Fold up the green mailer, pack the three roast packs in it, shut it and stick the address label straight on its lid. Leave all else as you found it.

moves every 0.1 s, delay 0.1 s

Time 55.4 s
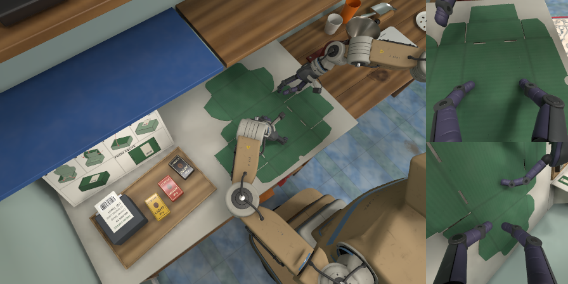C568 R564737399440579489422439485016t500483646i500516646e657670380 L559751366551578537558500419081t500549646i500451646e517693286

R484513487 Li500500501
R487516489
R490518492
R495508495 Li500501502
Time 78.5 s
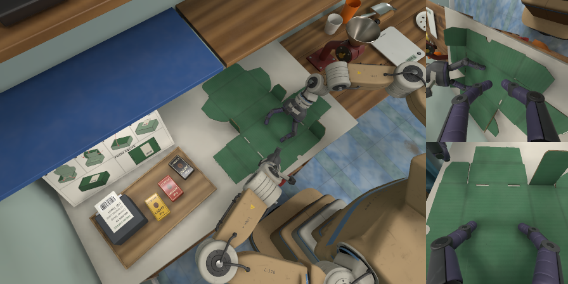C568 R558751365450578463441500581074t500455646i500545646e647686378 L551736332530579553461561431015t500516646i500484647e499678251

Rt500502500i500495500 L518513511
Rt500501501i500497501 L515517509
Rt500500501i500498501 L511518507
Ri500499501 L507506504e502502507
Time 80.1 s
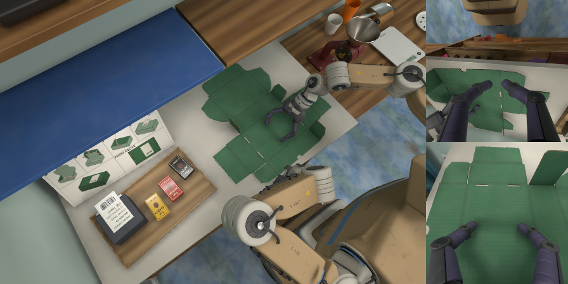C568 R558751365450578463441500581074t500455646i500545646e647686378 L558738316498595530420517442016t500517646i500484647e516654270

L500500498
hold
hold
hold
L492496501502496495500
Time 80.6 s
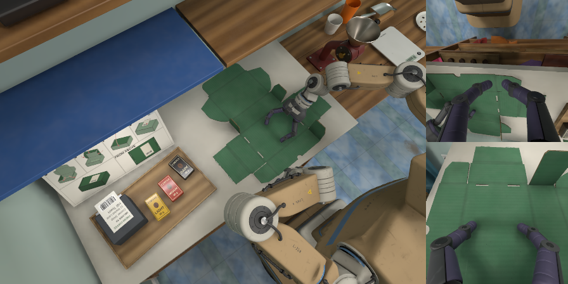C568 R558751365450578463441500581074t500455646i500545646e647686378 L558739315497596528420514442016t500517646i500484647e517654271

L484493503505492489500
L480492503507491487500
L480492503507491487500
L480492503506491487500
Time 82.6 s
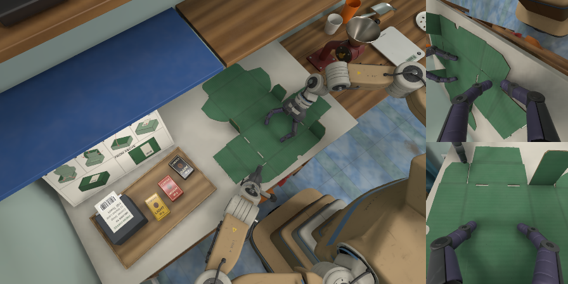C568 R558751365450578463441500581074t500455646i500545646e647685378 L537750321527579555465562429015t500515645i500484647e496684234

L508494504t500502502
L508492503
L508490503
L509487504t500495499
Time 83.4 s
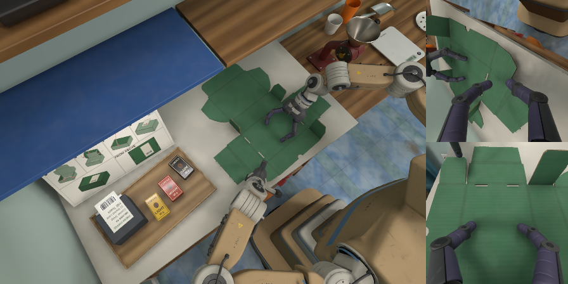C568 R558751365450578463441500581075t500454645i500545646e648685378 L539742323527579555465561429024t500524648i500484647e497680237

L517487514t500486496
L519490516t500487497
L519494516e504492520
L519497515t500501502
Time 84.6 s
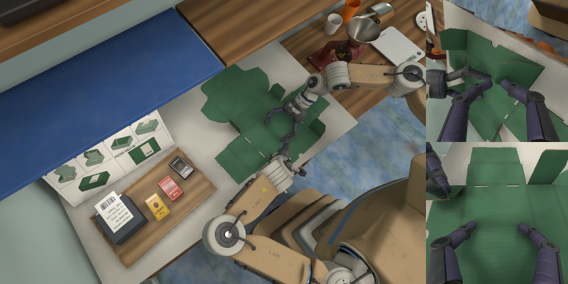C568 R558751366450578463441500581076t500454646i500546646e647685378 L560743340528579555465561429015t500515646i500484647e503677264

L499472497500501501500
L499464490499505507500e507466495
L500467484497509513500t500499500
L503476479495512517500
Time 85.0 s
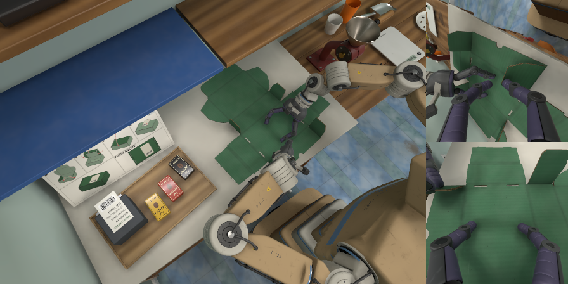C568 R558751366450578463441500581076t500454646i500546646e647686378 L561734338525581553458558431018t500518647i500484647e506666263

L504486477494513520500
L503495474493514522500
L502502471491513521500
L499517469488509517500
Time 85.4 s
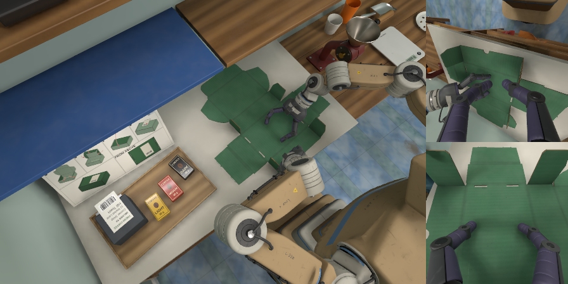C568 R558751366450578463441500581076t500454646i500546646e647686378 L562730327509590542431536437016t500517646i500484647e515653267

L496529471487504513500
L497523481490502508500
L499510491
L499502496498500501500
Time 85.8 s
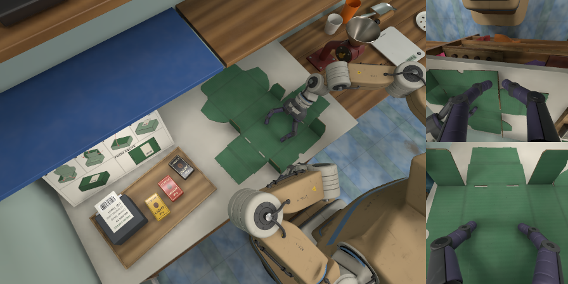C568 R558751366450578463441500581076t500454646i500546646e647686378 L560739318496596529423516439016t500517646i500484647e519653274

hold
hold
hold
L504503500500498500500t500494500i500505500
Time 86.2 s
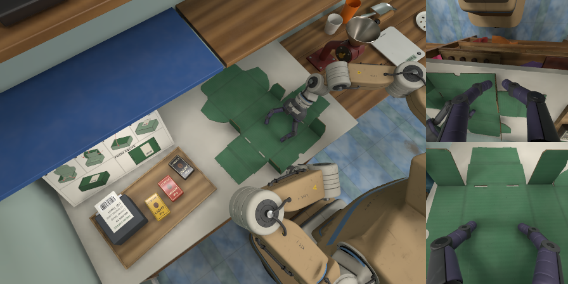C568 R558751366450578463441500581076t500454646i500546646e647686378 L560739317496596527423514438016t500517646i500484647e520653274

L506508500500496500500
L504509500t500494500i500505500
L501507500t500494500i500505500
L497503503t500494500i500505500
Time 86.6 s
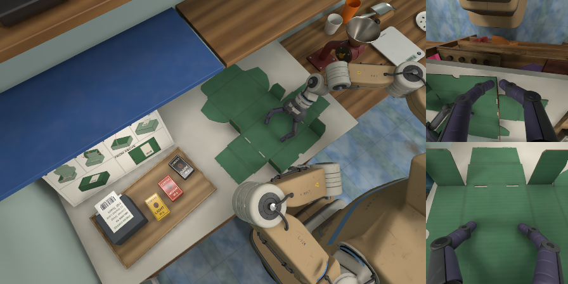C568 R558751366450578463441500581076t500454646i500546646e647686378 L562743317494596527425513435005t500511646i500489647e521654277

L494500506t500495500i500505500e497501498
L493499507i500505500
L494498506t500492496i500510495
L495494506t500489495i500515493
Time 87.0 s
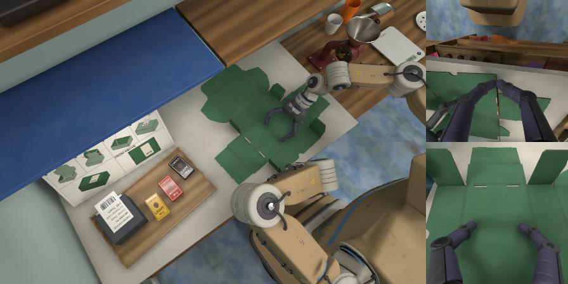C568 R558751366450578463441500581076t500454646i500546646e647685378 L559743320495596527425514436000t500506647i500492647e521655277

L495489507501500501500t500494498i500506497
L493484511502499501500t500490495i500514493
L491483514t500482490i500525486
L488485517502500501500t500479487i500530481
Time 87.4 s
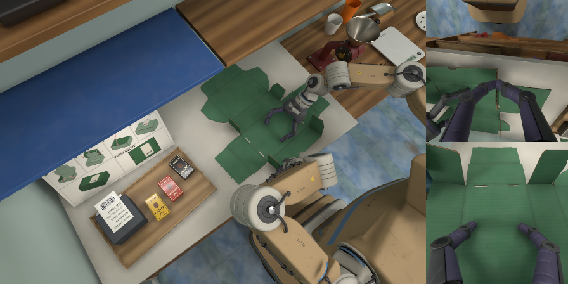C568 R558751366450578463441500581076t500454646i500546646e647686378 L557739324494596528425514435000t500504646i500494646e520654276

L485486520502500502500t500483490i500525485
L483490520502499502500i500527484
L482495520503499502500t500482489i500528483
L481499520503499502500t500481488i500529482
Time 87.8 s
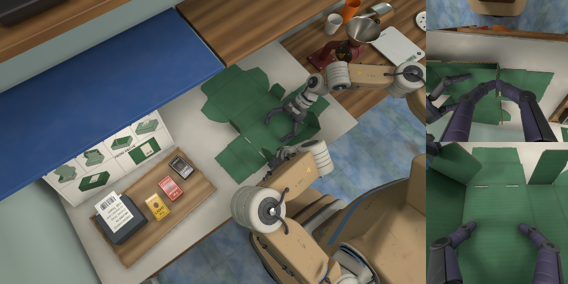C568 R558751366450578463441500581076t500454646i500546646e647686378 L550734333492595530425514435000t500504646i500494646e520653275

L483502518502499502500t500483491i500524487
L486505515502500502500t500488494i500518491e501504504
L489506512502500502500t500492497i500512495
L492505508t500494498i500509497
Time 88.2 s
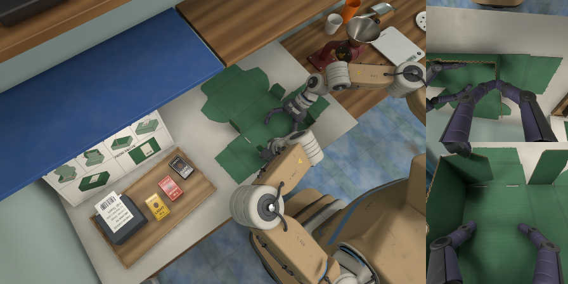C568 R558751366450578463441500581076t500454646i500546646e647686378 L544735340490594532425514435000t500504646i500494646e520655276

L496504503i500508497
L503498496t500494497i500510496
L509491488500500499500t500494497i500509496
L516485478499500499500t500496498i500508497
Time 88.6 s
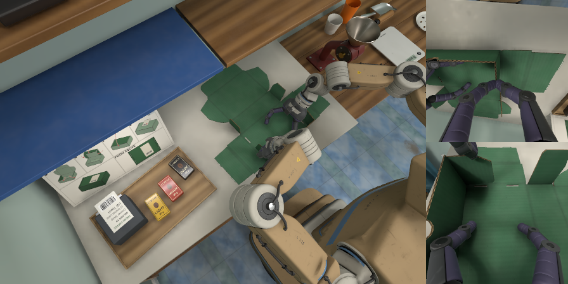C568 R558751366450578463441500581076t500454646i500546646e647686378 L544734339490594533425514435000t500504646i500494647e520654276

L516481476498500499500t500494497i500510495e505480487
L499478496500500501500t500494497i500509496e508480489
L479479521503500503500t500493497i500511495e507489497
L469487536506499504500t500492496i500513494e504500506
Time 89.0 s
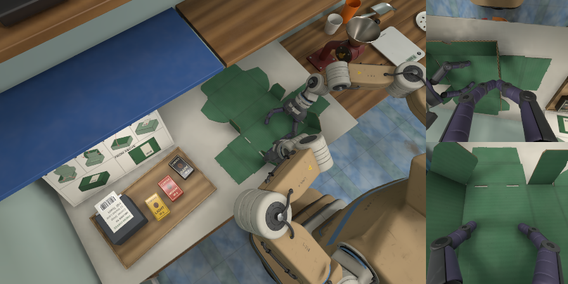C568 R558751365450578463441500581076t500455646i500547646e647686378 L545726337489594533425514435000t500505646i500493647e522648272

L467496539507499505500t500491495i500514493
L466500540507499506500t500490495i500515492
L467501539507499507500t500489495i500517492
L466502540508498507500t500489494i500518491
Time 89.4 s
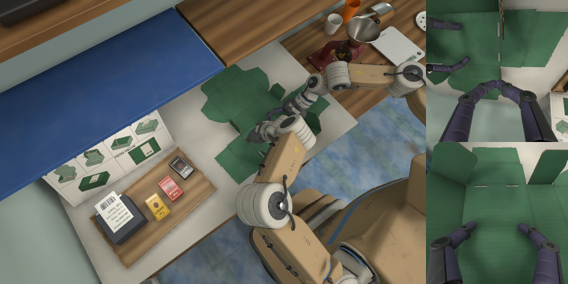C568 R558751366450578463441500581076t500454646i500546646e647685378 L530725354482590541425514435000t500504646i500493647e523650276

L467504539508498506500t500494497i500509496
L467508539508499507500t500498499i500505498
L469513536508499507500i500504498
L478526524507499505500
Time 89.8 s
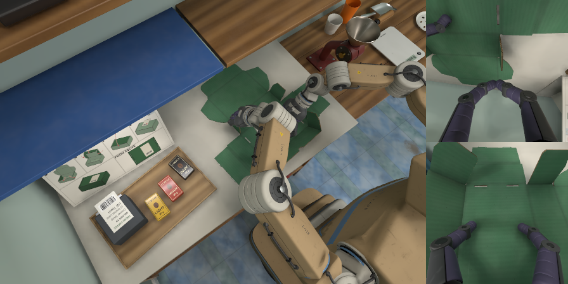C568 R558751366450578463441500581076t500454646i500546646e647685378 L516728372473583549425513435000t500505646i500493647e526657284

L487536511506499504500
L493528504t500498498
L498512501502500501500
L500503499
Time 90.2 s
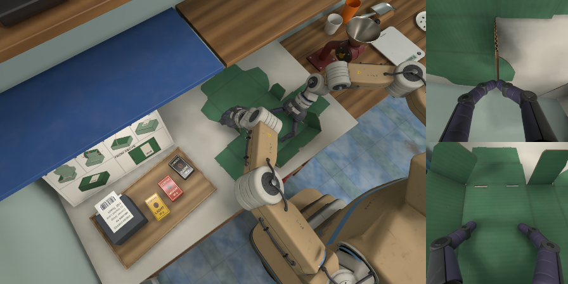C568 R558751366450578463441500581076t500454646i500546646e648685378 L510739377468579553425514435000t500506646i500493647e524667288

Li500504498
hold
hold
L500504500
L500508500
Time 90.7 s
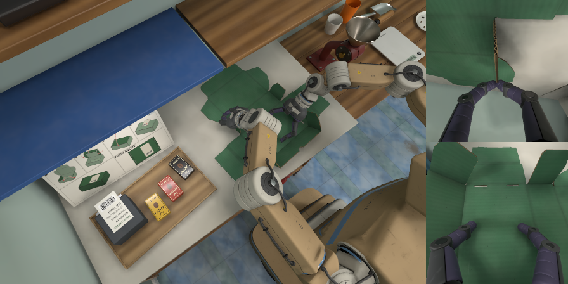C568 R558751366450578463441500581076t500454646i500546646e647685378 L510740377468578554425514435000t500506645i500493646e524668288

L500509500
L501506498
L504503495
L506500492499500499500
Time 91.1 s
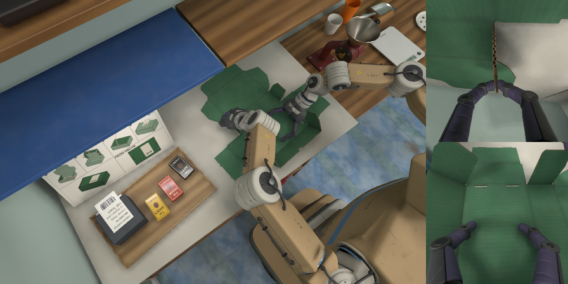C568 R558751366450578463441500581076t500454646i500546646e648685378 L510743377468578553425514435000t500506645i500493646e523670289

L506499491t500498499e501494498
L506498492e501494498
L506493493499500499500
L507489493498501498500t500497499i500503499
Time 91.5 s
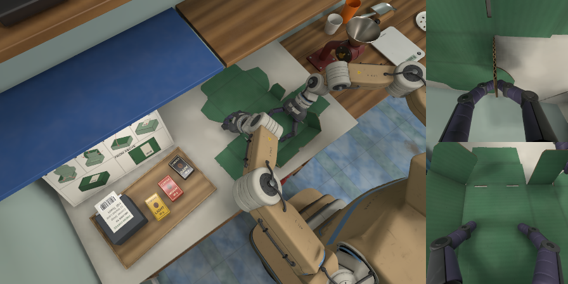C568 R558751366450578463441500581076t500454646i500546646e647686378 L513743374469579553425514435000t500506645i500494646e523667287

L510485490497501498500t500490496i500512494
L513483487496501497500t500484492i500521488
L516483484495501496500t500482490i500525485
L518485481495501495500t500480488i500528482
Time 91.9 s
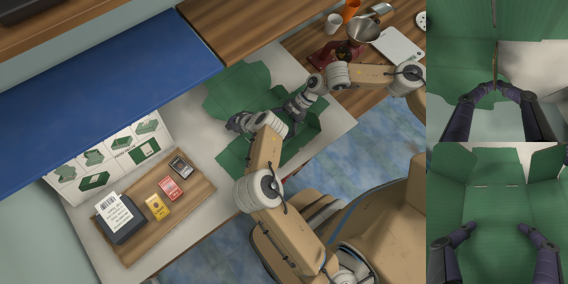C568 R558751366450578463441500581076t500454646i500546646e648685378 L517737370473582550425514435000t500504645i500495646e523662285

L519490480494501495500t500478487i500531479
L518495479494501495500t500476485i500535476
L518499479494501495500
L516502480494501495500t500476486i500535477
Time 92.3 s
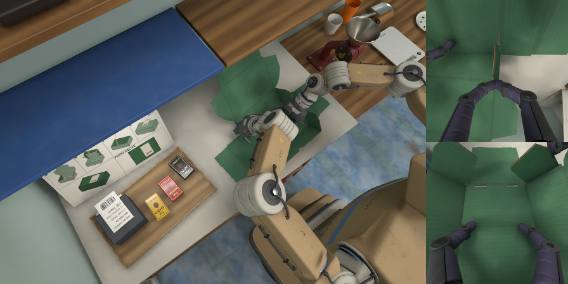C568 R558751366450578463441500581076t500454646i500546646e648686378 L524734363478587544425514435000t500503645i500494646e523659282

L513504483495501496500t500479489i500530482
L511505487496501497500t500483492i500525486
L507505491497500498500t500487493i500521489
L504503494t500489494i500518491
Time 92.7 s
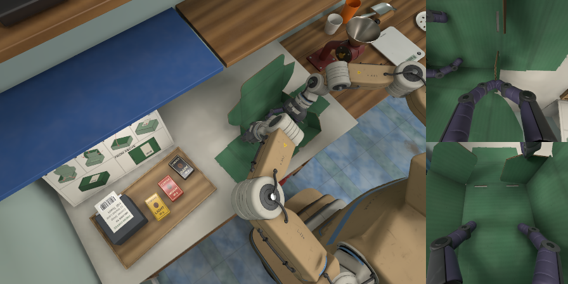C568 R558751366450578463441500581076t500454646i500546646e647686378 L530735356484591539425514436000t500503645i500493646e522658281

L498497502501500500500t500493497i500512495
L491491509503499501500t500494498i500509497e504496501
L483486513504495500500i500509496
L479485512505491496500i500510496
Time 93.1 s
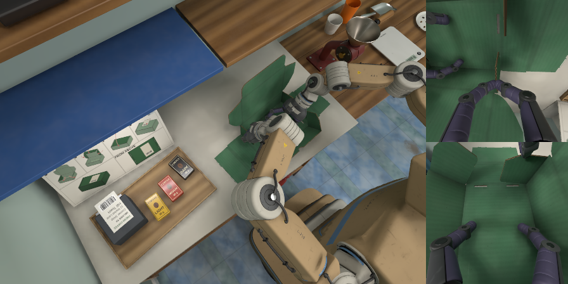C568 R558751366450578463441500581076t500454646i500546646e647686378 L528733358483590540426515434000t500503646i500493647e523657280

L485489502504487488500t500495497
L494494490502484481500i500509496
L499495484500482479500i500510495
L499496484499482479500t500492496i500514494
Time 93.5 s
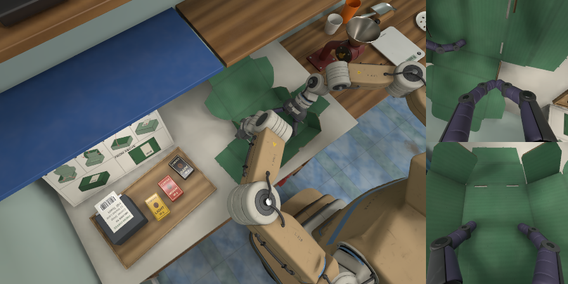C568 R558751366450578463441500581076t500454646i500546646e647686378 L524730358491591541442529424000t500505646i500493647e518658277

L499497484499483478500t500491496i500515493
L499497484500483477500t500490495i500516492
L499497484500483478500t500489495i500517492
L500497484499483478500t500488494i500518491
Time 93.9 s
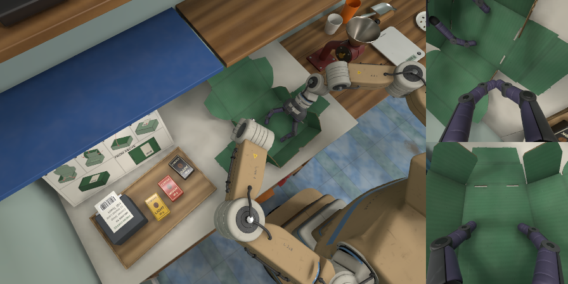C568 R558751366450578463441500581076t500454646i500546646e648686378 L524729351510591540476542412000t500504646i500493647e510663269

L500497483499483478500t500494498i500510496
L500497483500483477500t500498499i500505498
L500498483500483477500
L500498483499483478500t500498498i500505497e488516472
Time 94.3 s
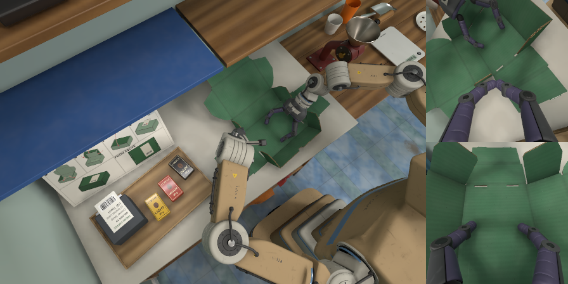C568 R558751366450578463441500581076t500454646i500546646e648686378 L524727344531583546519542411000t500505646i500493647e501673255

L501498483499483478500
L501498484500484478500
L501500484500484477500i500504498
L502502485500484477500
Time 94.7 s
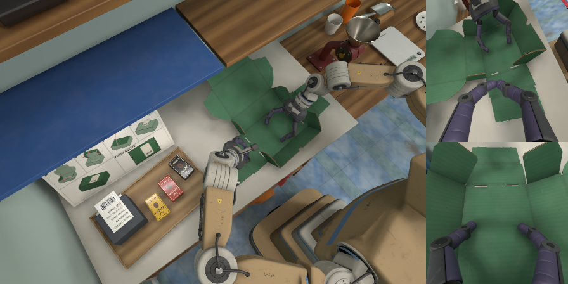C568 R558751366450578463441500581076t500454646i500546646e647686378 L525727338542573554549531419000t500506646i500493646e497679245

L504505486501484476500t500498499
L505510489502485476500
L508522496504489478500
L512534503507493481500
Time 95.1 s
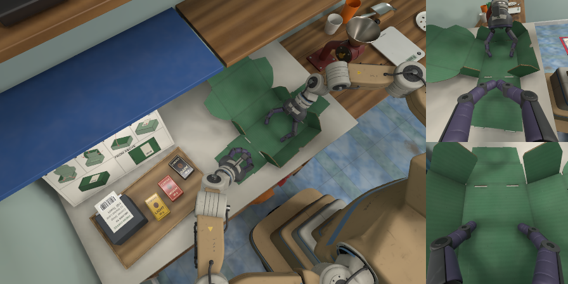C568 R558751365450578464441500581076t500454646i500546646e647686378 L526730333551554567576507436000t500506646i500493646e496693228

L514540510509498486500
L515540514509502491500
L511527510506502495500
L506513505504501498500
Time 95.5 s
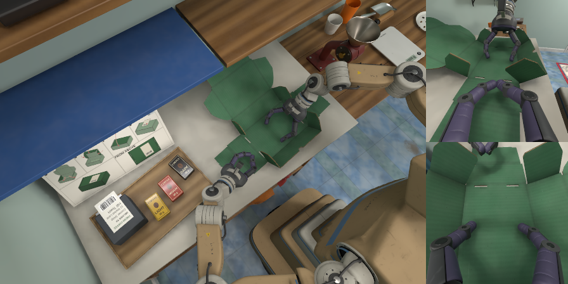C568 R558751366450578463441500581076t500454646i500546646e647686378 L532746337559536572578499437000t500506646i500493646e497704231

L502503501
hold
hold
hold
hold
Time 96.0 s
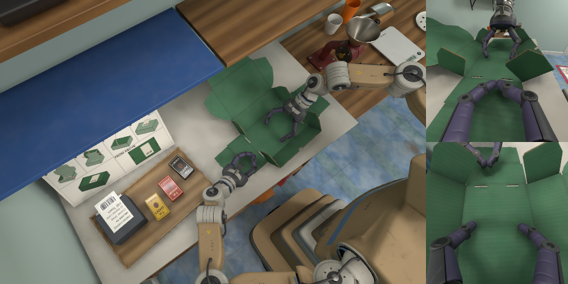C568 R558751366450578463441500581076t500454646i500546646e647686378 L533748338559534573578500437000t500506646i500493646e498705231

L501499501
hold
L501499500
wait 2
Lt500499499i500503499
Lt500511503i500488504
Lt500545506i500458506
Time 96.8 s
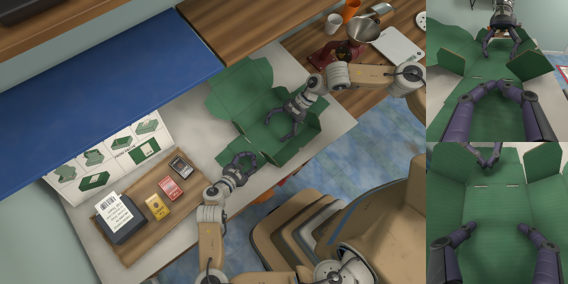C568 R558751366450578463441500581076t500454646i500546646e647686378 L533748338559534573578500437000t500506646i500492647e498706231

Lt500579493i500421494
Lt500576482i500424484
Lt500550478i500444476
Lt500524483
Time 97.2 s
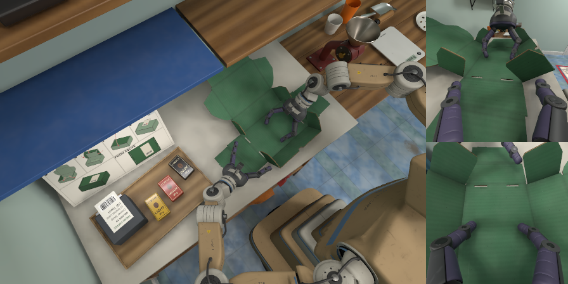C568 R558751366450578463441500581076t500454646i500546646e647686378 L533748338559534573578500437126t500592635i500410640e498706231

Lt500511491i500487489
Lt500506495i500490491
Lt500503496
L502500501t500500498
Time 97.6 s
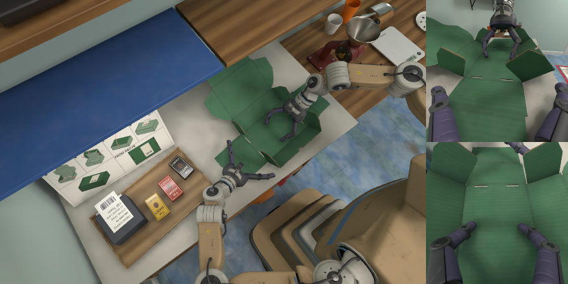C568 R558751366450578463441500581076t500454646i500546646e647686378 L533748338559534573578500437126t500602627i500398630e498706231

L510503507i500497497e500501510
L517506514
L518505516499499499500
L515504514498498498500i500498498
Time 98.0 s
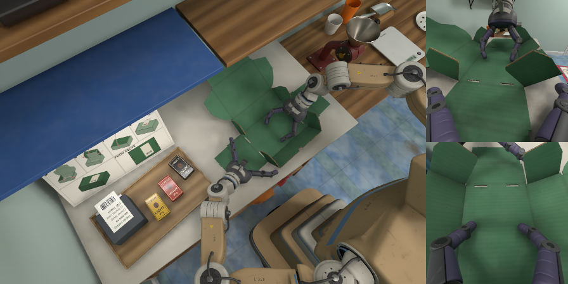C568 R558751366450578463441500581076t500454646i500546646e647685378 L538750343559534573578499437126t500601627i500397629e498707237

L507501510498499498500
L499500507499499499500
L492497507498498498500
L489496509497497497500
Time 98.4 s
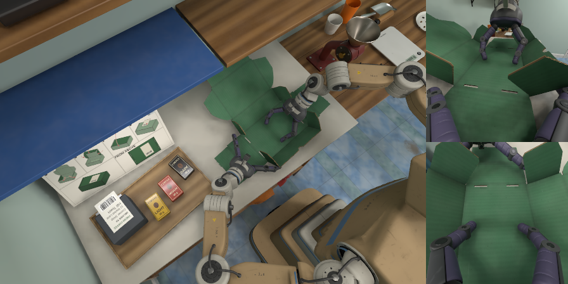C568 R558751365450578463441500581076t500454646i500546646e647686378 L539751347559534573579495439126t500602626i500397629e498708240

L488496512498498497500
L489498514498500498500
L493500513499502499500
L498501511499505499500t500499500
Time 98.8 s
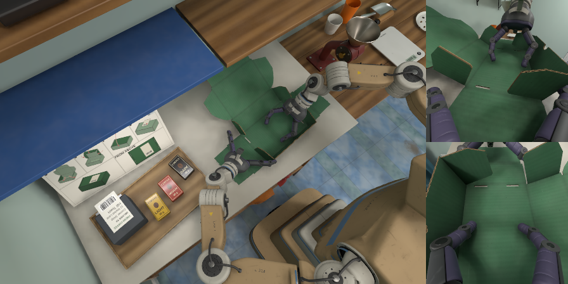C568 R558751365450578464441500581076t500454646i500546646e647686378 L535750351560534572578490439126t500602626i500397629e499708244

L502501509499508500500
L504500509500509501500
L505500509501508501500
L504500508501507501500
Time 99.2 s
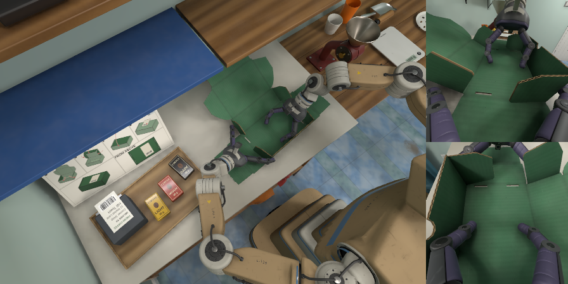C568 R558751366450578464441500581076t500454646i500546646e647686378 L536750354570534563570489429126t500602626i500397629e500707253

L503497506502505502500
L502494504504502502500t500499501i500498498
L503489502506501501500i500499498
L504486501507501500500i500499498
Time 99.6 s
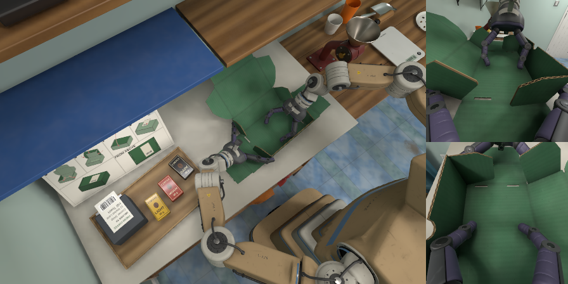C568 R558751366450578464442500581076t500455646i500547646e647686378 L537749355573532560565492425126t500602626i500395627e501706258

L506484499507501499500i500499498
L508485496507501499500i500499497
L508489494506500500500i500499497
L507490493505500500500i500500496
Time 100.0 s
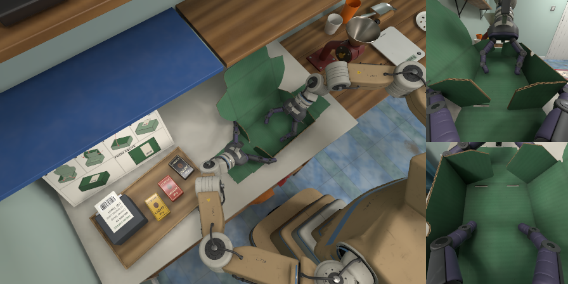C568 R558751366450578464442500581076t500455646i500547646e648685378 L539744353573525563566498425126t500602626i500395627e500708252

L506494495i500498495
L504495498i500497493
L503497499i500496492
Li500495491
